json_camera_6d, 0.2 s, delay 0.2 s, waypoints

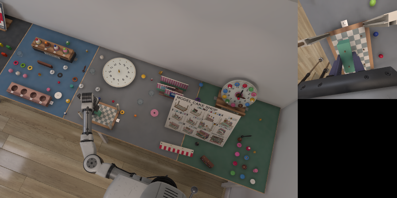R -348 77 1630, -4 36 93, 39 -86 34, 29. Base. Camera 1643, 3 -35 -94
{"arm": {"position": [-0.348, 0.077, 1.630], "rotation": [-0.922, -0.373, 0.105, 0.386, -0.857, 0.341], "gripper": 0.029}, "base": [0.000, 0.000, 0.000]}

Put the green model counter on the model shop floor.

{"arm": {"position": [-0.358, 0.084, 1.651], "rotation": [-0.934, -0.346, 0.085, 0.353, -0.870, 0.344], "gripper": 0.021}, "base": [0.000, 0.001, 0.000]}
